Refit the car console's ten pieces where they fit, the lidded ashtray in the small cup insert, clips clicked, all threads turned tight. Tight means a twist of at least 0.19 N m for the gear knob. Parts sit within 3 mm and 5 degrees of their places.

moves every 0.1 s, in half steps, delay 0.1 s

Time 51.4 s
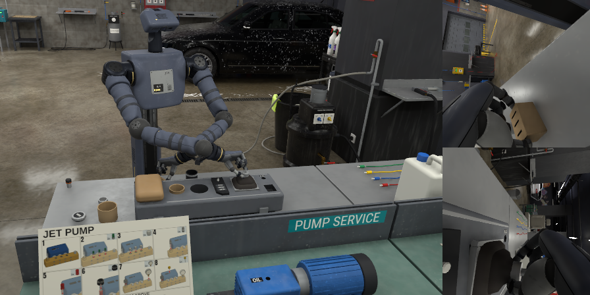C524 R531690613567569471552485584015t510526623i515565625m507545563r490543556l478541551e417652633 L436721646458581458570500429034t515488625i514422625m506455563r490457555l478458551e509666713

hold
R500500500
hold
R502500499
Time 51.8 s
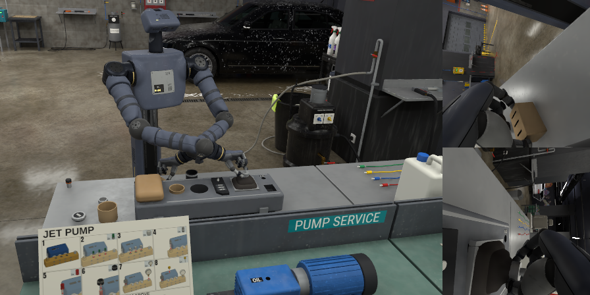C524 R532690613565570471552486584015t512525624i515565625m507545563r490543556l478541551e416652632 L437721646458581458571500429034t515488625i514422625m506455563r490457555l478458551e509666713

hold
R500496498
R502490499
R502486499t503525492
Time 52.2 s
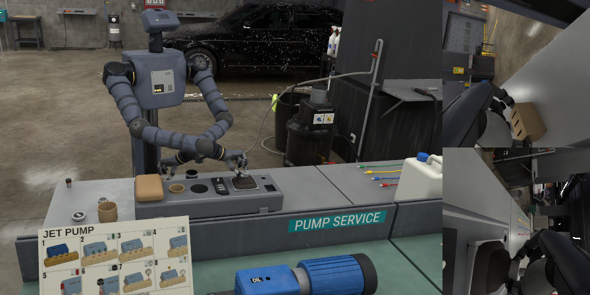C524 R532689613565570471552487584015t513525624i515565625m507545563r490543556l478541551e417651632 L437721646458581458571500429034t515488625i514422625m506455563r490457555l478458551e509666713

R500486498
Lt500473495
hold
hold
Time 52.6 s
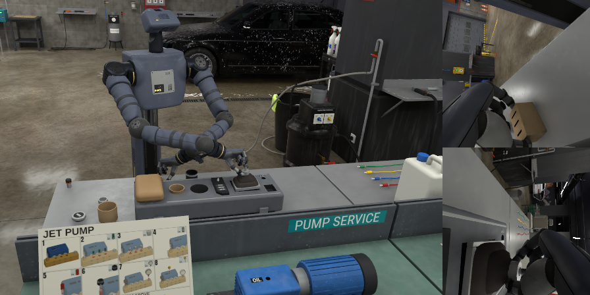C524 R532687613565570471552487584015t512525624i515565625m507545563r490543556l478541551e416651632 L437721646458581458571500429034t514488624i514422625m506455563r490457555l478458551e509666713

R500500500496496507500
R500500500492492515500
R500502500495494511500
R500506500
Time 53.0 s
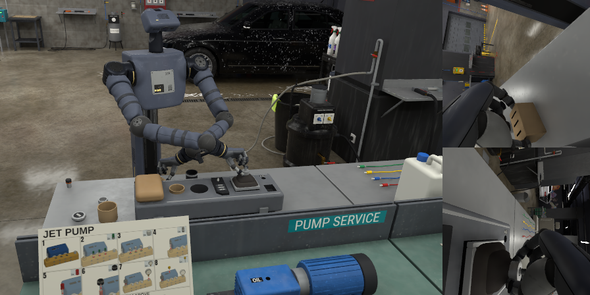C524 R532687613562573471550493587015t512525624i515565625m507545563r490543556l478541551e418648631 L437721646458581458570500429034t513488624i515422625m506455563r490457555l478458551e509666713

R500512500
R500518500
R500522500
R500526500
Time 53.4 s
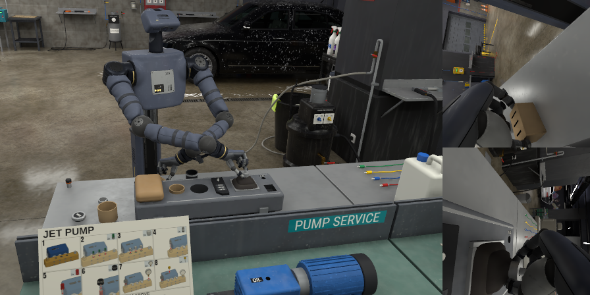C524 R532690613562573471549493587015t511525624i515565625m507545563r490543556l478541551e420649632 L437721646458581458570500429034t513488624i515422625m506455563r490457555l478458551e509666713

R500534500500500502500
R500542500 Lt503473495
R499544498t507525493
R500538498
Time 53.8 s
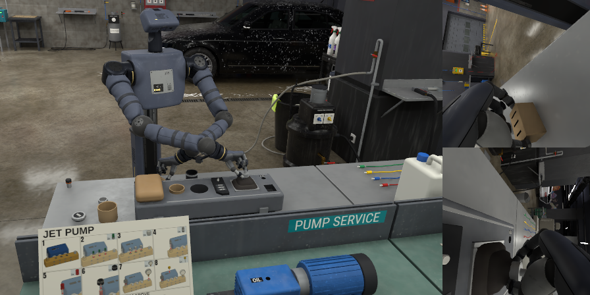C524 R532691613563572470550492586015t510525624i515565625m507545563r490543556l478541551e420649633 L436721646458581458570500429034t514488624i515422625m506455563r490457555l478458551e509666713

R500518498e500494494
R500500498
R500496498
hold
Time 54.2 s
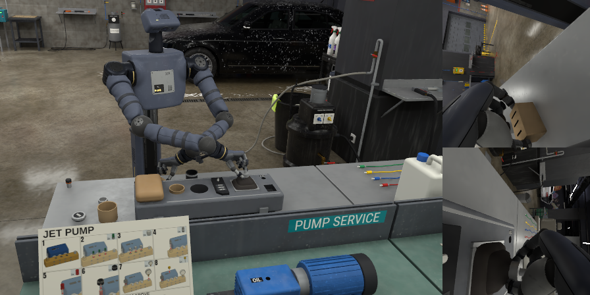C524 R532690613561573471549493587015t512525624i515565625m507545563r490543556l478541551e419648632 L437721646458581458571500429034t514488624i515422625m506455563r490457555l478458551e509666713

hold
R500498500
hold
Rt502520495i503481494
